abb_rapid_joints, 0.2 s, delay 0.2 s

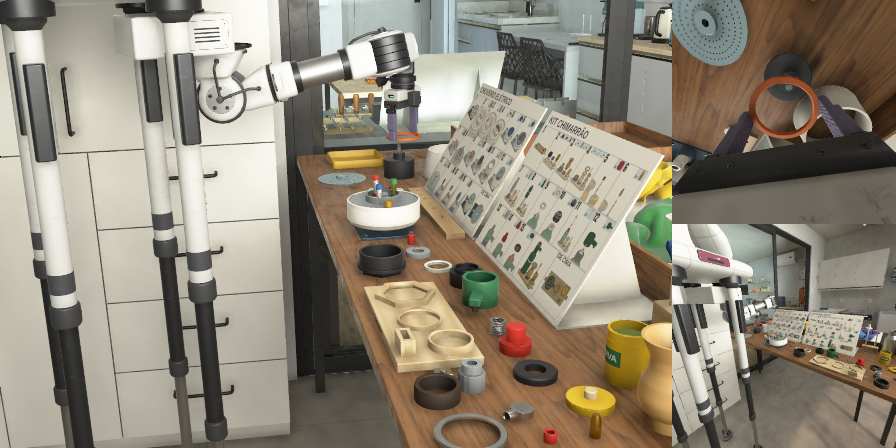R joints 25 102 -95 87 -78 85 123, 783 177 124, 1 1 -100, 89 46 1, 90. Torso joints 612. Base. Camera -273 -1662 527, 40 87 -29, 90 -43 -3
MoveAbsJ [25.4,102.4,-95.2,86.7,-77.5,85.2,123.2], vmax, fine, tool0;
g_MoveTo 90.4;
Set_torso [611.8];
Set_base [0.0,0.0,0.0];

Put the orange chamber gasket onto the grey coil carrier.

MoveAbsJ [42.0,105.0,-92.8,104.8,-75.8,83.8,128.1], vmax, fine, tool0;
g_MoveTo 80.2;
Set_base [-0.2,0.0,0.0];
